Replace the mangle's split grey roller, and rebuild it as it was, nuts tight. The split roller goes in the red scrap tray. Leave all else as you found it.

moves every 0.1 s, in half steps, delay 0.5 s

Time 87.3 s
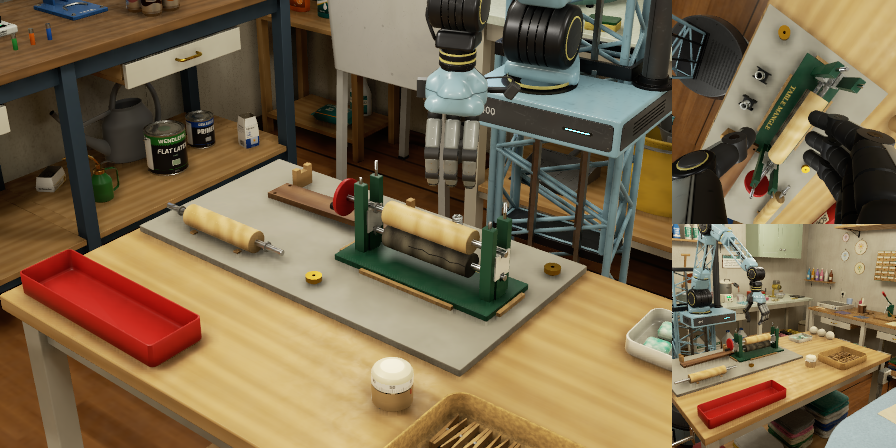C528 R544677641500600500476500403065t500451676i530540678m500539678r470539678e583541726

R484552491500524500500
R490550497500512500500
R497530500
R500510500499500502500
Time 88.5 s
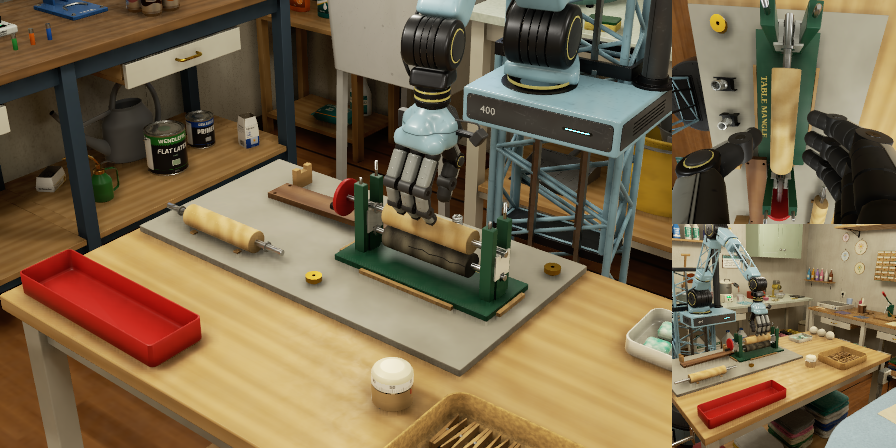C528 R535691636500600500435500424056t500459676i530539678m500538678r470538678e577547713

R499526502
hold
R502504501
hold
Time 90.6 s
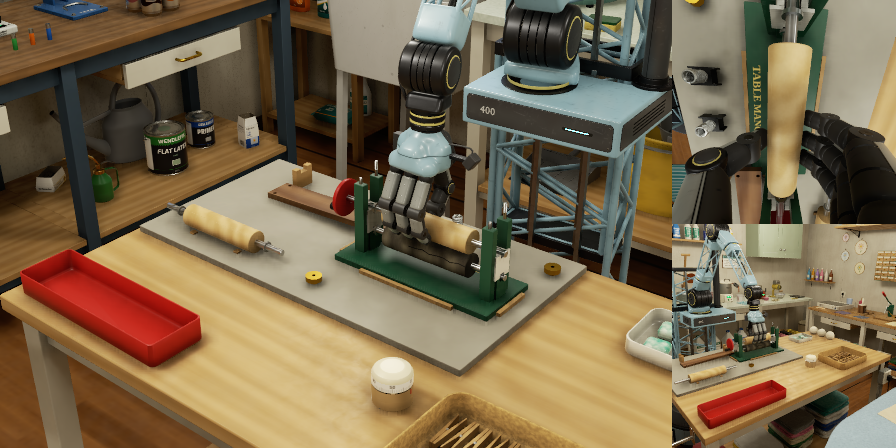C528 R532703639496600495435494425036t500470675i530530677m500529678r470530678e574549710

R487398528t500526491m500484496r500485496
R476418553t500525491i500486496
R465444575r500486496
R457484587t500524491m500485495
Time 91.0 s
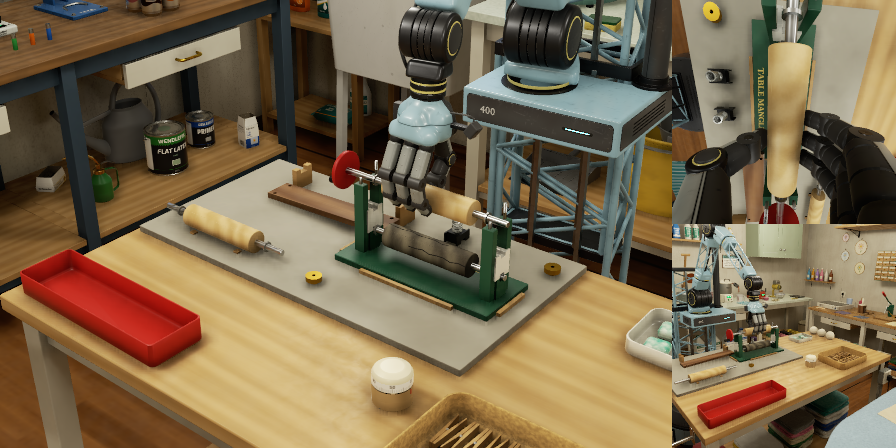C528 R532687639496600495435493425036t500470675i530530678m500529678r470529678e579544720

R457516590i500487496
R460540587
R460550584
R461554582
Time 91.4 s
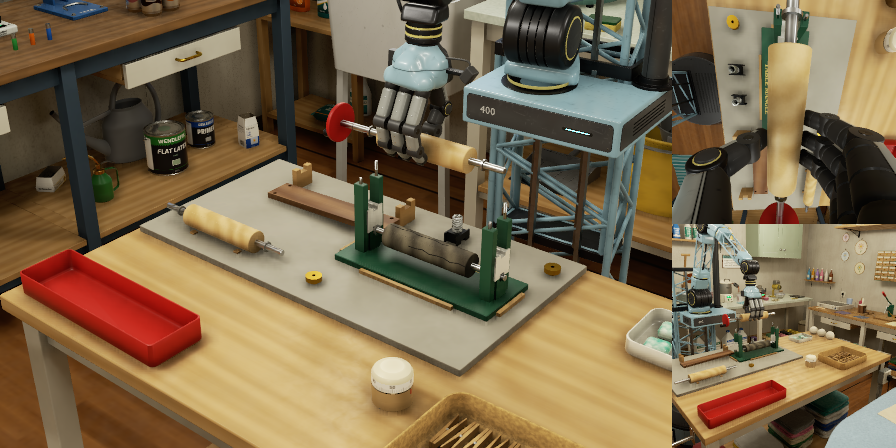C528 R529666645496600494435493424036t500470675i530529678m500529678r470529678e585539733

R461556582
R462556581
R462558581
R462558581
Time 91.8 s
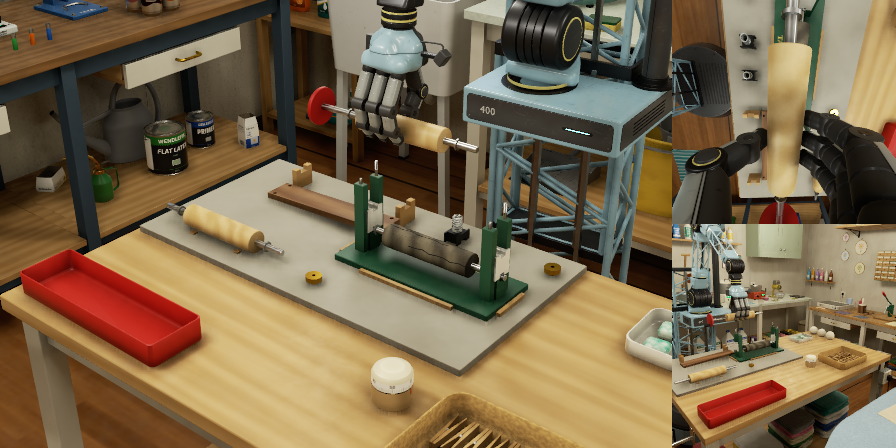C528 R519670666496600494435493424036t500470675i530529678m500529678r470529678e586537741

R464558579
R464556579
R465558578
R470566566
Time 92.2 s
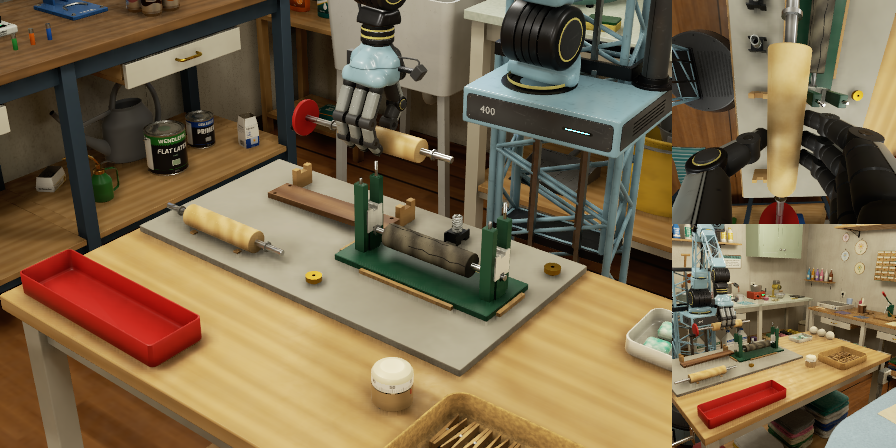C528 R512681682496600494435493425036t500470675i530529678m500529678r470529678e582537741

R477574549
R488570526
R498562509
R503544500
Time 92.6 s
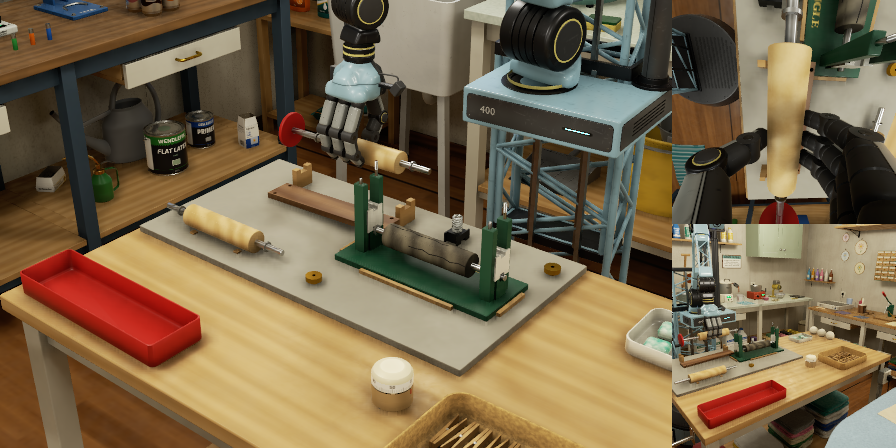C528 R504695699496600495435493425036t500470675i530529677m500529678r470529678e574539740

R501526498
R500508500
hold
hold
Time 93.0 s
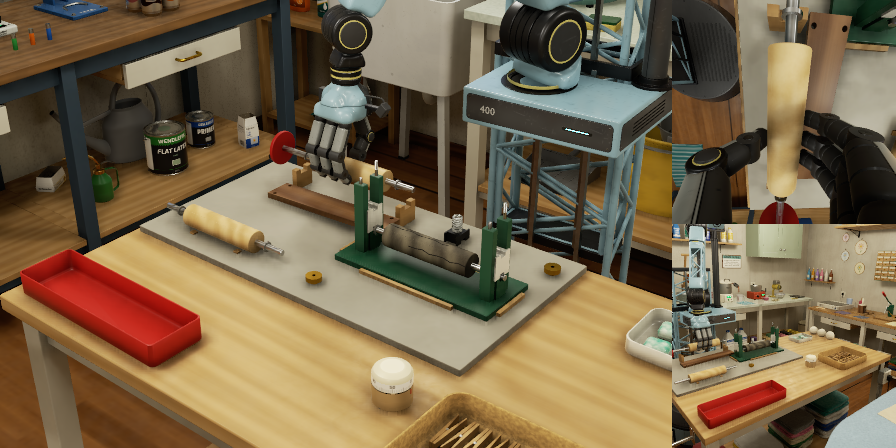C528 R498710710496600495435494425036t500470675i530529677m500529678r470529678e560544736

R500500500t500518494i500490497m500489497r500490497
Rt500506498i500497499m500496499r500496499
Rt500499500i500501500m500501500r500501500
hold
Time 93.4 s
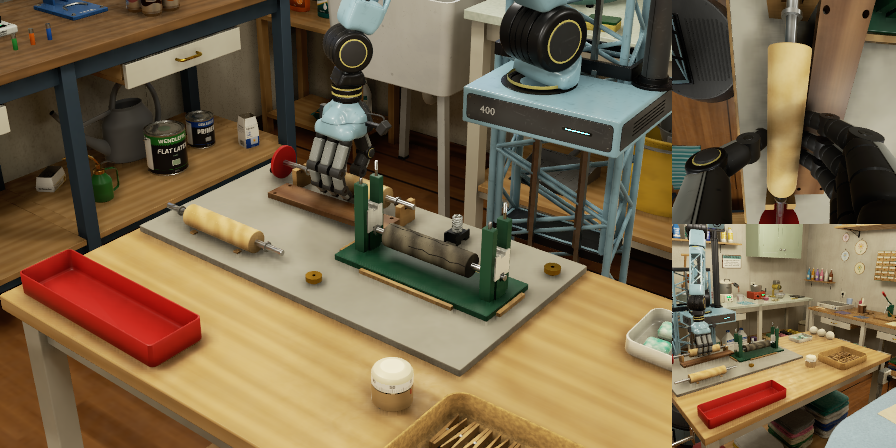C528 R498717710496600495435494424036t500470675i530529677m500529678r470529678e554547733

Ri500501500m500501500r500501500
Rt500499500i500501500m500501500r500501500
Rt500498500i500503500m500503500r500503500
Rt500493500i500507500m500508500r500508500
Rt500491500m500507500r500507500
Rt500494500
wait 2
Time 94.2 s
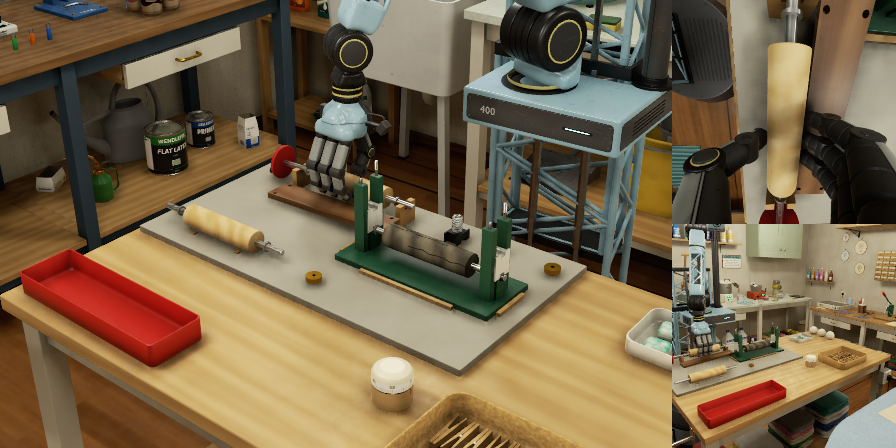C528 R498717710496600495435493425041t500467675i530532678m500532678r470532678e554548733

R500498500t500499501
R500484500
R500464500
R500446500501500498500
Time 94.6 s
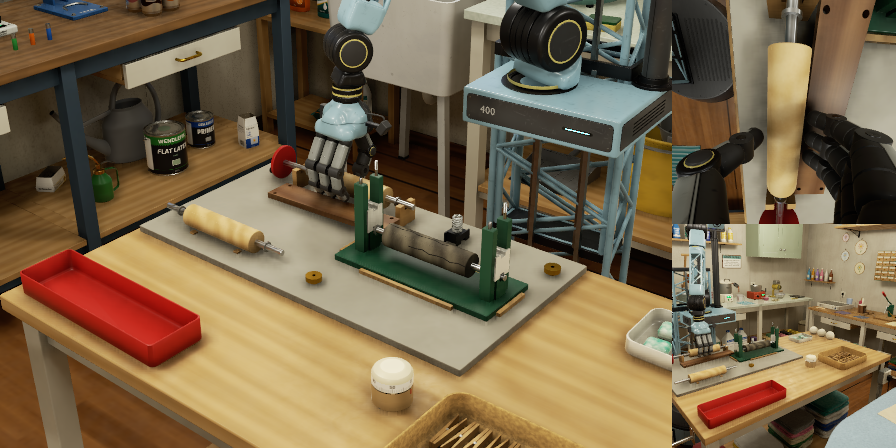C528 R498717710496600495435493425055t500460675i530538678m500539678r470539678e554548733

R500438500503500497500
R497446500507500495500
R497462500508500494500
R498482499507500495500
R500494500
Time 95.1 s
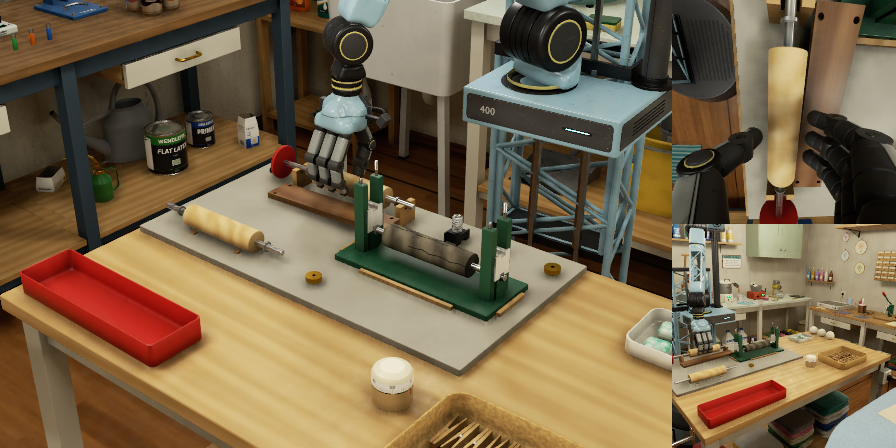C528 R499712710496600495435493425056t500459676i530538678m500539678r470539678e557546734

hold
hold
Ri500501501
Rt500493502i500513503m500507502r500511502
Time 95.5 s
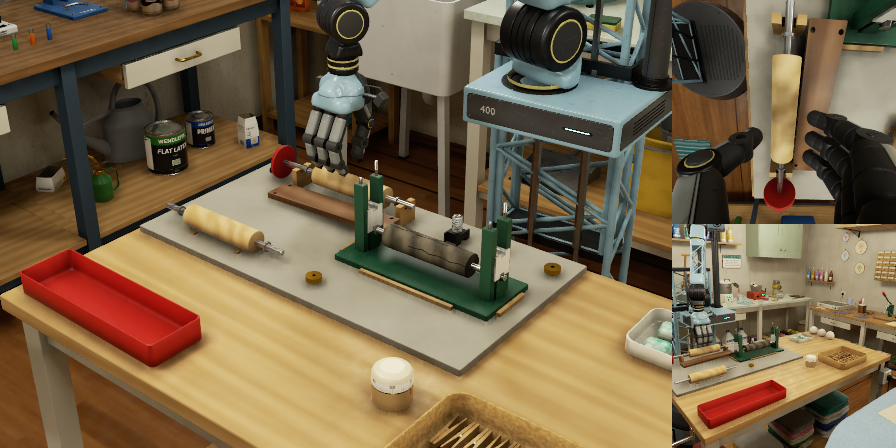C528 R498702710499600499435499424056t500459676i530538678m500539678r470539678e565542737

Rt500476505i500540502m500524504r500537502
Rt500460503i500563492m500540503r500566492
Rt500456498i500571477m500542498r500573477
Ri500547479m500530496r500549478
Rt500482495r500523485
Rt500492497i500509492m500506498r500509493
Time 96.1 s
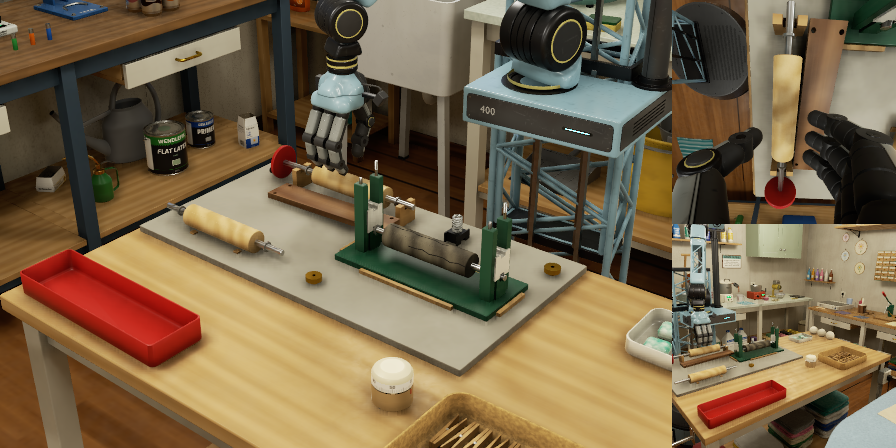C528 R498702710500600500435500424058t500458676i530541679m500540678r470541678e565542737

hold
R500496500t500499499m500499499
R502478494500496500500t500504500m500495500
R503460487500488500500t500508500m500492500
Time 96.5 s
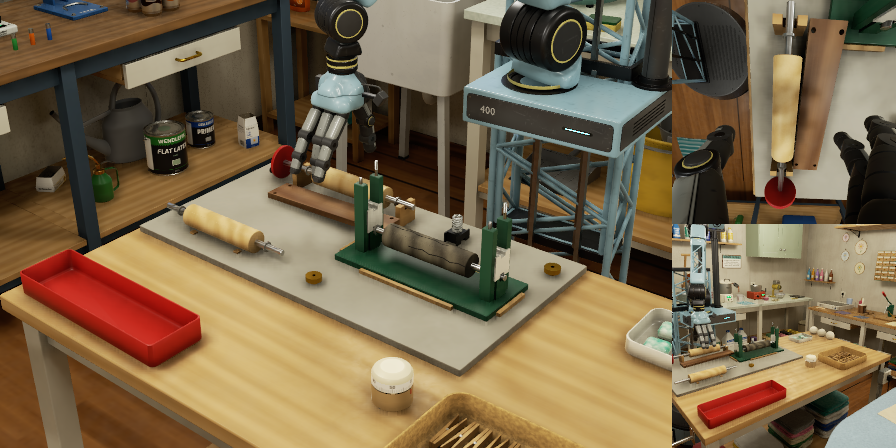C528 R498702710500600500435500424146t500416679i530615664m500585680r470616664e565542737

R505454475500478500500t500510500m500490500
R507462464500470500500t500510500m500490500
R509470458500464500500t500509500m500490500
R509476458500464500500t500507500m500490500
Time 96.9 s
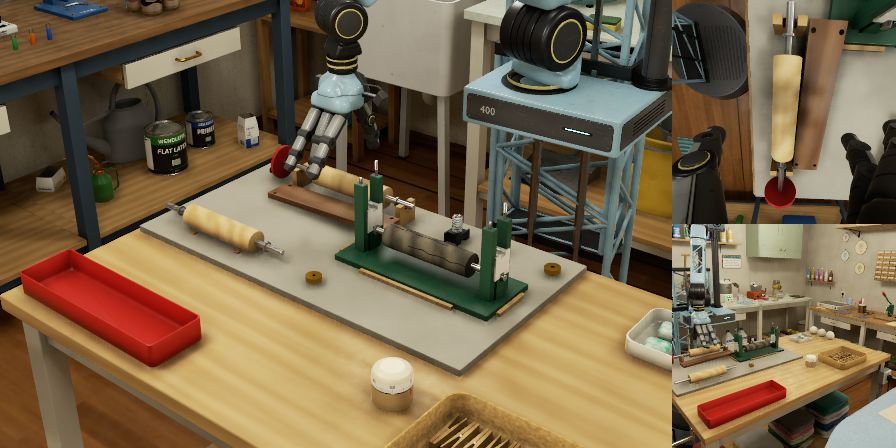C528 R498701710500600500435500424152t500409676i530624657m500589678r470625657e567542737

R509476458500464500500t500506499m500489499
R509478458500464497500t500506499m500489500
R508476457498464499500t500507499m500489500
R507478458500464500500t500508499m500489500
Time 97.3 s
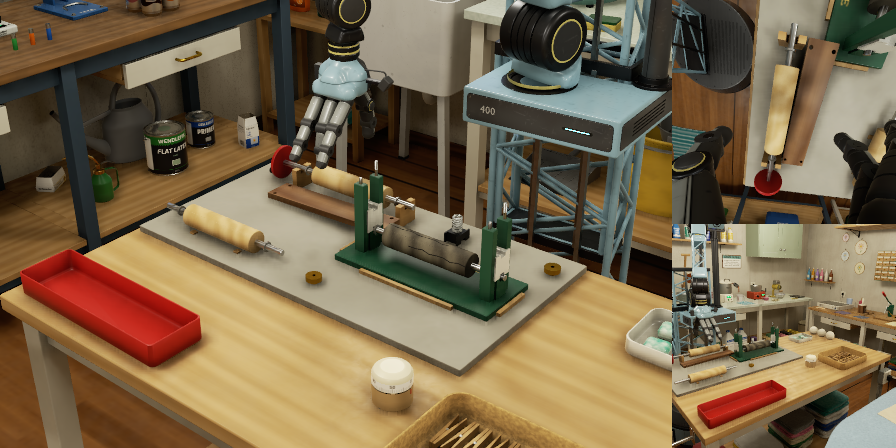C528 R499693705499600500447499415136t500419676i530624657m500578678r470625657e571540740

R509476458500464500500t500508500m500488500
R509476458500464500500t500508500m500488500
R509478458500464500500t500509500m500488500
R508478460498464499500t500509500m500488500
